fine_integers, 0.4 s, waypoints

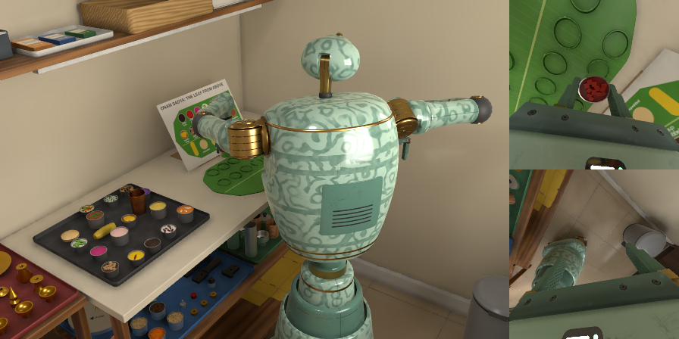R 339 -389 92, 0 0 -100, 0 -100 0, 110. L 634 205 77, -1 1 -100, 56 83 0, 49. Base. Camera -1211 535 994, 85 -21 -47, -25 -97 -3
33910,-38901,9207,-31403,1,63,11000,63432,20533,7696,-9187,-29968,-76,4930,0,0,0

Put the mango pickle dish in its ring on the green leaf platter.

33897,-38911,9208,-31403,1,62,11000,63188,21364,5844,-9172,-29969,-65,3947,14,-17,-4
